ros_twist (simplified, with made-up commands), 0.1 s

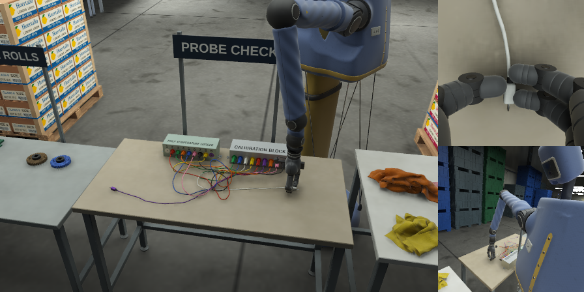R 238 -763 14, 3 1 -100, -44 90 0, 4, tips 0 -16 159, 15 7 161, -15 13 160. Base. Camera 1023 -1944 1123, -62 57 -54, 68 73 0

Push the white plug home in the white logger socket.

twist: {linear: {x: 0.133, y: -0.006, z: 0.009}, angular: {x: 0.00, y: 0.06, z: 0.08}}
gripper: {position: 0.000}
thumb: {thumb_x: 0.000, thumb_y: 0.000, thumb_z: 0.000}
index: {index_x: 0.000, index_y: 0.000, index_z: 0.000}
middle: {middle_x: 0.000, middle_y: 0.000, middle_z: 0.000}
cmd_vel: {linear: {x: 0.000, y: 0.000}, angular: {z: 0.00}}
